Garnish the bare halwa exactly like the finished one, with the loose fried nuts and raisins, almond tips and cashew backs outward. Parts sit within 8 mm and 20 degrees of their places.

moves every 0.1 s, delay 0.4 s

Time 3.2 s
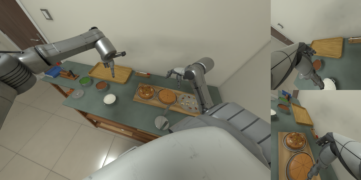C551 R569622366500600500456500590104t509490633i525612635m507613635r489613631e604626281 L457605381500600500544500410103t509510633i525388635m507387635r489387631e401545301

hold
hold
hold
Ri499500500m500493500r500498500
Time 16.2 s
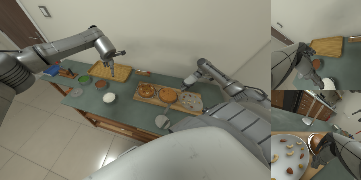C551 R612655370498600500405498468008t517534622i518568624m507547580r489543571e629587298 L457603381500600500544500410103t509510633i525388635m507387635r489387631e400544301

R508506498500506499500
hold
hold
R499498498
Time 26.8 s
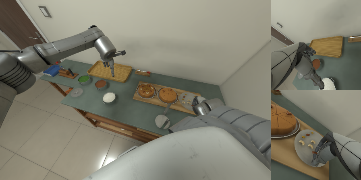C551 R618664339500600502538498592000t518540622i519563623m507547572r489545563e604622227 L457603381500600500544500410103t509510633i525388635m507387635r489387631e401544302

Rt500505498i501495498
R497493500500496500500t500505498m500501499
R493481502500488500500t500505498
R482475506500480500500t500505498r500501499
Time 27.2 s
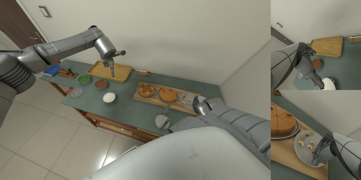C551 R618664339500600502538498592000t518540622i519563623m507548570r489546561e604622227 L457603381500600500544500410103t509510633i525388635m507387635r489387631e401544302

R468478511500475500500t500505498m500500499
R458485516500472500500t500505498
R453492519500471500500t500505498
R452497519499471501500t500505498
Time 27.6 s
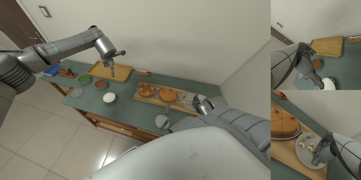C551 R615658341501600502524498597000t518540622i519563623m507549569r489546561e611616227 L457603381500600500544500410103t509510633i525388635m507387635r489387631e401544302

R451499519499472501500t500505498
R451499519500472501500t500505498
R451499519500472501500t500505498
R453501518500471501500t500505498i501494498
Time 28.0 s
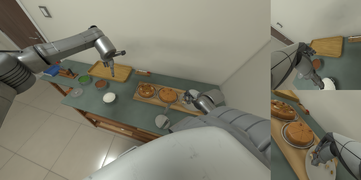C551 R597655348501600501484499599000t518540622i519563623m507549568r489547561e622609238 L457603381500600500544500410103t509510633i525388635m507387635r489387631e401544302

R457506516500471501500t500505498e507488551
R467510513500474501500t500505498e504490544
R478513508500478501500t500505498
R488513504500485501500t500505498
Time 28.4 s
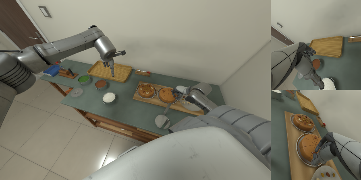C551 R577656357501600500446500584000t518540622i519563623m507549568r489547561e628604257 L457603381500600500544500410103t509510633i525388635m507387635r489387631e401544302

R495510501t500505498
R498505499500498500500t500503499i501497499
Rt500501500i500500501
Rt500499500i500501500
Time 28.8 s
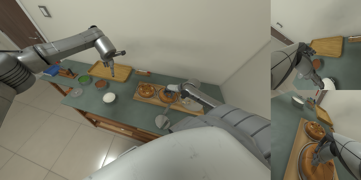C551 R568660360501600500424501565000t518540622i519563624m507549568r489547561e630601268 L457603381500600500544500410103t509510633i525388635m507387635r489387631e401544301

hold
Rt500498500i500502500
hold
Rt499498500i499503500
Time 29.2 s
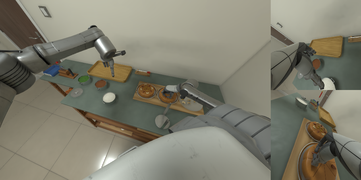C551 R567662361501600500422501562000t518540622i519564624m507549568r489547561e630600271 L457603381500600500544500410103t509510633i525388635m507387635r489387631e401544301

Rt499497500i499501500m500499502r500499502
Rt500498500m500499504r500499503
Rm500500506r500499505
R500495499m500500507r500499506
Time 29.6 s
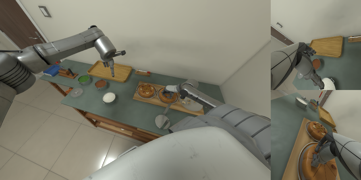C551 R567663361500600500422501562003t518538622i519566624m507549568r489547561e630601271 L457603381500600500544500410103t509510633i525388635m507387635r489387631e401544301

R500489499m500500506r500499506
R499488499m500499504r500498505
R499492498m499499503
Rm499500502
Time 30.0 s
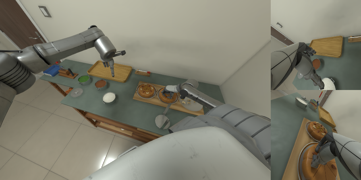C551 R567662361500600500422501562005t517536622i518566624m507548574r489545566e630600271 L457603381500600500544500410103t509510633i525388635m507387635r489387631e401544301

R500499499m500500502
hold
R505495499500504500500t500498500i500502500
R515488498500510499500
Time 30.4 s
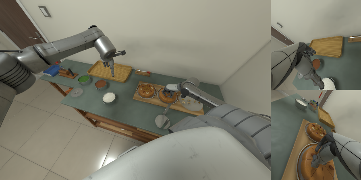C551 R567659361501600500422501562004t517536622i518566624m507547579r489543571e631599272 L457603381500600500544500410103t509510633i525388635m507387635r489387631e401544301

R527486496499516499500
R537490495499521499500t500499500
R542495495498524498500
R544498496498524498500
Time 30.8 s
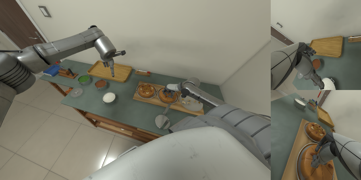C551 R570657361501600499426501567006t517535622i518568624m507547580r489543571e631598269 L457603381500600500544500410103t509510633i525388635m507387635r489387631e401544301

R544500496498524498500
R545500496498524498500e493510481
R545499496498524498500
R545499496498524498500
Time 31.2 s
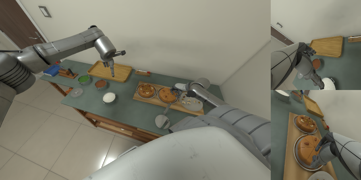C551 R586655359501600496451504587007t517534622i518568624m507547580r489543571e632599259 L457603381500600500544500410103t509510633i525388635m507387635r489387631e400544302

R543501496497524499500
R542503496497524499500
R535505496498523499500
R524508497498520499500
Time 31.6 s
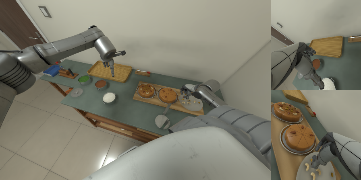C551 R605655357501600492483508598007t517534622i518568624m507547580r489543571e629602251 L457603381500600500544500410103t509510633i525388635m507387635r489387631e400544301

R513508498498514499500
R504504499499507499500
hold
hold
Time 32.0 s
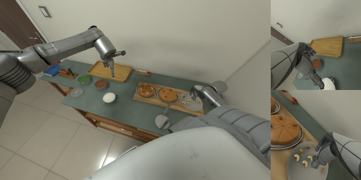C551 R619657356498599489515511598007t517534622i518568624m507547580r489543571e626606248 L457603381500600500544500410103t509510633i525388635m507387635r489387631e400544301

R497509500
R495520500
R496525500
R498523499
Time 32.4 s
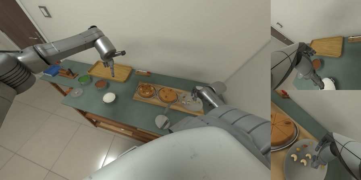C551 R621659356498599488521512597007t517534622i518568624m507547580r489543571e625608249 L457603381500600500544500410103t509510633i525388635m507387635r489387631e400544301

R499517499
R499511499
R499504499
hold
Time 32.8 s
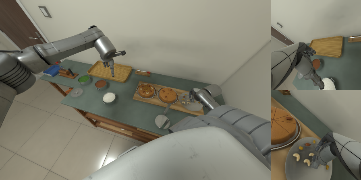C551 R619668356498599488521512597007t517534622i518568624m507547580r489543571e621612249 L457603381500600500544500410103t509510633i525388635m507387635r489387631e400544301

hold
Rt500502500i500499501
Rt501505500i500496501
hold
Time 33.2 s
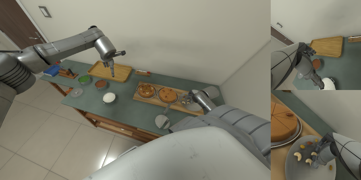C551 R619671356498599488521512597007t517534622i518567623m507547580r489543571e620614249 L457603381500600500544500410103t509510633i525388635m507387635r489387631e401544302

Rt501505500i500496500
Rt501505500i501496500
Rt500501500i500500501
Rt500503499i500498499m500500499
Rt500505498i500495498m500500496r500500497
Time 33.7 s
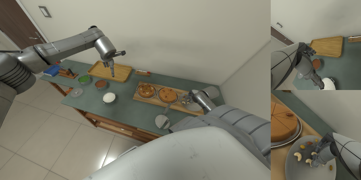C551 R619671356498599488521512597000t518538622i519563623m507547580r489543571e620614249 L457603381500600500544500410103t509510633i525388635m507387635r489387631e401544302

hold
R500497498t501506498m500500496r500500497
R500492498m500500497r500500497
R500484499i501496498m500500497r500500497
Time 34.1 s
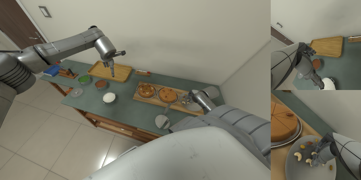C551 R619671356498599488521512597000t518539622i519562623m507547579r489543570e620614249 L457603381500600500544500410103t509510633i525388635m507387635r489387631e401544302

R499479499m500500497r500500497
R499485499m500500497r500501497
R500493499
Rm500500497r500501497
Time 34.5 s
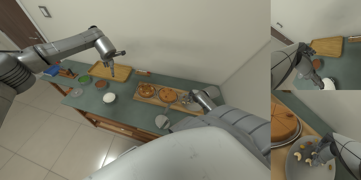C551 R619668356498599488521512597000t518539622i519562623m507547574r489543566e621613249 L457603381500600500544500410103t509510633i525388635m507387635r489387631e400544301

hold
R499497499
R495487501501498500500m500501499r500502499
R489477504502497500500
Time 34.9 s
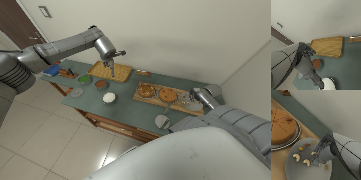C551 R619664356498599488521512597000t518540622i519562623m507547571r489544562e623611249 L457603381500600500544500410103t509510633i525388635m507387635r489387631e400544301

R477476511502496500500
R466482518502495500500
R459490522503495500500
R457495523503495500500
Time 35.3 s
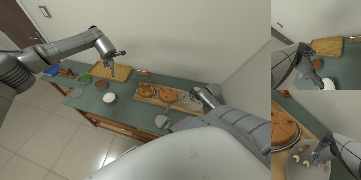C551 R617660357498599489519511598000t518540622i519562623m507548568r489546560e624610250 L457603381500600500544500410103t509510633i525388635m507387635r489387631e400544301

R457498522503495500500
R458498522503494500500
R458499522503494500500
R458500522503495500500
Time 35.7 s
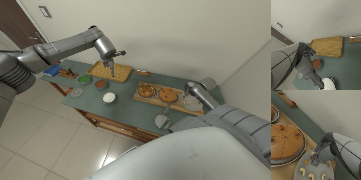C551 R602655366499600493512507599000t518540622i519562623m507548568r489546560e621613260 L457603381500600500544500410103t509510633i525388635m507387635r489387631e401544301

R460504521503495500500
R464508518503495500500
R475513513503495500500
R485514507502496501500
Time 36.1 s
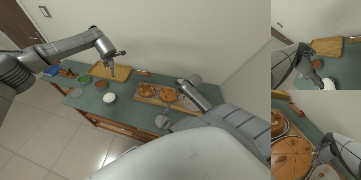C551 R585655377500600496505504600000t518540622i519562623m507548568r489546560e615618272 L457603381500600500544500410103t509510633i525388635m507387635r489387631e401544301

R493512502
R498508499t500505498i500497499m500501499
R499503498501500500500t500502500i500499500m500501500
Rt500499500i500501500m500499500
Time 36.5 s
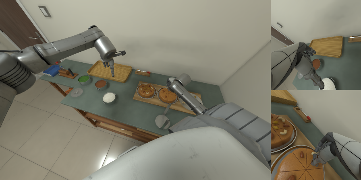C551 R574660383500600499498501600000t518540622i519562623m507548568r489546560e610623278 L457603381500600500544500410103t509510633i525388635m507387635r489387631e401544301

R499499499m500499501
Rt500499500
R500499499t500499500i500501500
Rt500497500i500502500
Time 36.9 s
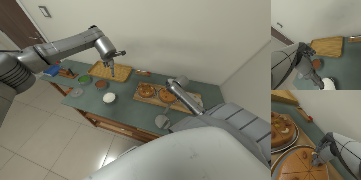C551 R573663384500600500497500600000t518539623i519563623m507548568r489546560e608624277 L457603381500600500544500410103t509510633i525388635m507387635r489387631e401544301

Ri500502500
Rm500500502r500499502
Rm500499506r500499505
R500498499m500499507r500497507
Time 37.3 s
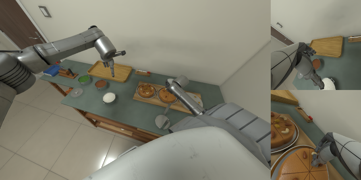C551 R573663384500600500498500600002t517537623i519564623m507548569r489546560e608624277 L457603381500600500544500410103t509510633i525388635m507387635r489387631e401544301

R500492499i499501501m499500507r500498507
R500487499m499501505r500499505
R499489498m500500502r500500503
Rm500500502r500500502
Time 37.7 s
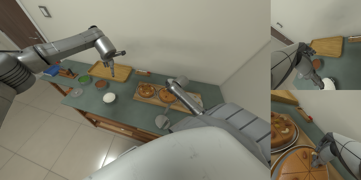C551 R574663384500600500498500600004t517535623i519565623m507546574r489545565e608624277 L457603381500600500544500410103t509510633i525388635m507387635r489387631e401544301

R500498499m500500502
hold
hold
hold
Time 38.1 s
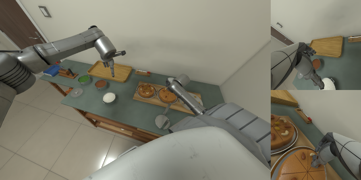C551 R573659383500600500498500600005t517535623i518567624m507547578r489543571e609623278 L457603381500600500544500410103t509510633i525388635m507387635r489387631e401544301

R507491491500505500500t500498500i500501500
R516485483500509500500
R525487474501513500500
R531493468501515500500
R535498464500517500500
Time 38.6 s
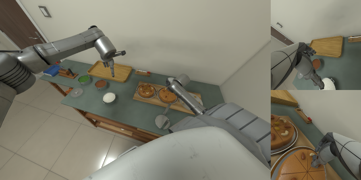C551 R574659383500600500498500600005t517535623i518567624m507547580r489543571e610623277 L457603381500600500544500410103t509510633i525388635m507387635r489387631e401544301

R535499464500517500500
R535500464500516499500
R535500464500516499500e500499465
R533501466500517499500e498500468
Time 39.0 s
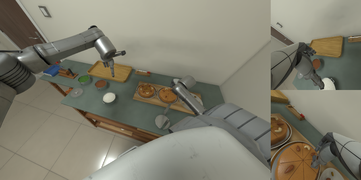C551 R585655373500600501517499598007t517534623i518568624m507547580r489543571e611623263 L457603381500600500544500410103t509510633i525388635m507387635r489387631e401544301

R529504470500516499500
R520507478500514500500
R513509486500512500500
R506506493500507499500
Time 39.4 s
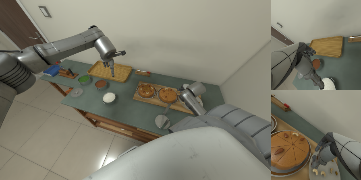C551 R599655358500600502540498592007t517534623i518568624m507547580r489543571e610623248 L457603381500600500544500410103t509510633i525388635m507387635r489387631e401544301

hold
hold
R499499499500500500500
R499501499
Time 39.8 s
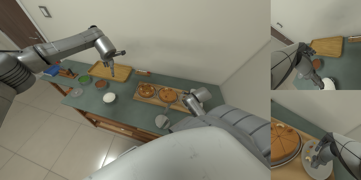C551 R607658350500600502557498582007t517534623i518568624m507547580r489543571e606626242 L457603381500600500544500410103t509510633i525388635m507387635r489387631e401544302

R497510501
R495520502
R496524501
R498522499
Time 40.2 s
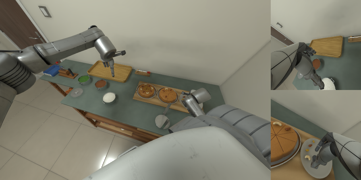C551 R607658350501600502557498582007t517534623i518568624m507547580r489543571e606626242 L457603381500600500544500410103t509510633i525388635m507387635r489387631e401544302

R499517499
R499511498
R500505499
hold
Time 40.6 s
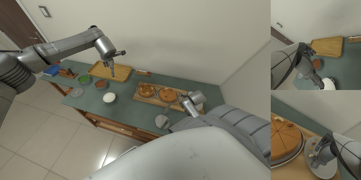C551 R606668351501600502557498582007t517534623i518568624m507547580r489543571e602628241 L457603381500600500544500410103t509510633i525388635m507387635r489387631e401544301

Ri500501500
Rt500502500i500498500
Rt501505500i500495500
hold
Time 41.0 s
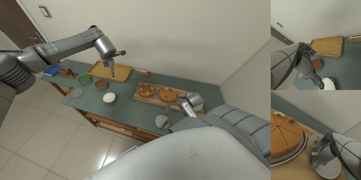C551 R606671351501600502557498582007t517534622i518567624m507547580r489543571e601629241 L457603381500600500544500410103t509510633i525388635m507387635r489387631e401544302

Rt501505500i501495500
Rt501505500i501496500
Rt500501500i500499500
Rt500504498i500497498m500500498r500500498
Rt500505497i500495497m500500496r500500497
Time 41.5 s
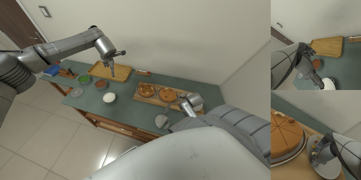C551 R606671351501600502557498582001t518538622i519563624m507547580r489543571e601629241 L457603381500600500544500410103t509510633i525388635m507387635r489387631e401544302

Ri501495498r500500497
R500496498t500505498m500500497r500500497
R500491498t500505499m500500497r500500497
R500484499
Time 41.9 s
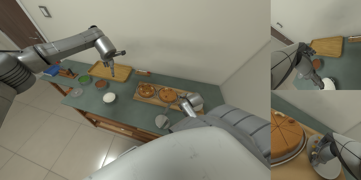C551 R606671351501600502557498582000t518539622i519562623m507547578r489543569e601629241 L457603381500600500544500410103t509510633i525388635m507387635r489387631e401544302

R500479499m500500497r500500497e510494506
R499485499e508495505
Rm500500497r500501497e504498504
R499498499
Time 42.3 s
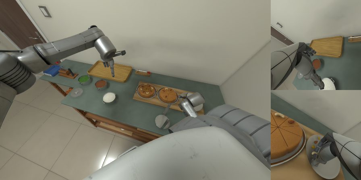C551 R606668351501600502557498582000t518540622i519562623m507547574r489543566e602629241 L457603381500600500544500410103t509510633i525388635m507387635r489387631e401544302

Rm500500497r500501498
R499497499500498500500
R497490500500491500500m500501498r500501499
R494481501500483500500
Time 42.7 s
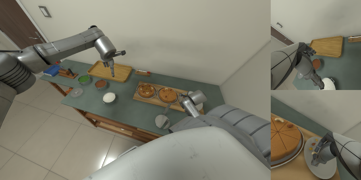C551 R606664351501600502557498582000t518540622i519562623m507547571r489544562e604627242 L457603381500600500544500410103t509510633i525388635m507387635r489387631e401544302

R489479503500477500500m500502499r500502499
R484483505500473500500
R480488507500471501500
R478492507499470501500
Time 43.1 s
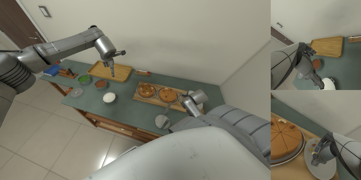C551 R605660351501600502547498588000t518540622i519562623m507548568r489545561e609623241 L457603381500600500544500410103t509510633i525388635m507387635r489387631e401544302

R477494508500470501500
R476496508500470501500
R476498508500470501500
R476499508500470501500
